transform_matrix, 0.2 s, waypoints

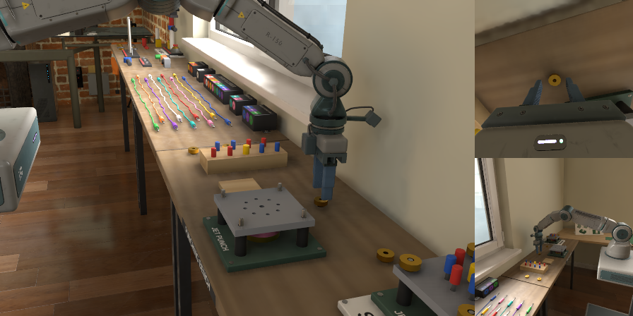R 726 -89 39, 0 0 -100, -13 -99 0, 48. Base. Camera 327 -883 428, 25 90 -35, 96 -26 2
matrix: 0.991 -0.130 0.004 0.726 -0.130 -0.991 -0.003 -0.089 0.005 0.003 -1.000 0.039; gripper: 0.048
base: 0.000 0.000 0.000

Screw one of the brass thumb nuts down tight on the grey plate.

matrix: 0.992 -0.129 0.006 0.726 -0.129 -0.992 -0.003 -0.090 0.006 0.002 -1.000 0.019
